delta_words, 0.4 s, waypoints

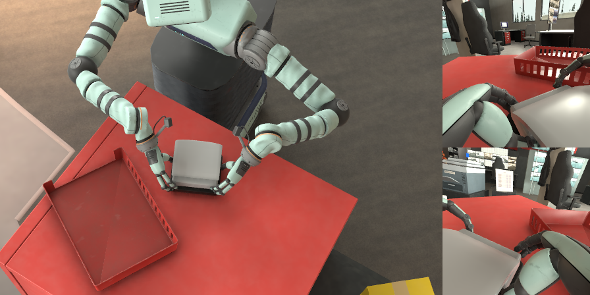R -38 1698 839, 59 81 -1, -2 0 -100, 71, tips 13 -3 105, 18 81 106, 3 81 105. L 86 1699 829, -66 74 12, 18 0 98, 51, tips 12 -7 105, 18 -71 105, 4 -71 105. Camera 1739, 5 87 48, 100 -6 0

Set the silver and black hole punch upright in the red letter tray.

R down 1 tipaway 0 close 9t500504500i500496500m501495500 L right 0 tipaway 0 close 15t504459488i500528494m500516496
